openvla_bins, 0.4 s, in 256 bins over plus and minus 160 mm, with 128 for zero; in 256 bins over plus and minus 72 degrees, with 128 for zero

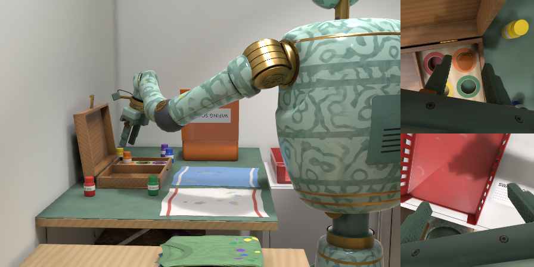R 469 -53 1931, -11 92 37, 89 -7 44, 110. L -241 27 1823, -32 91 26, 40 -12 91, 44. Base. Camera 399, 0 -99 -15

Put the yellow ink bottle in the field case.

128 128 128 128 128 128 255 128 101 123 128 128 128 121 128 128 128
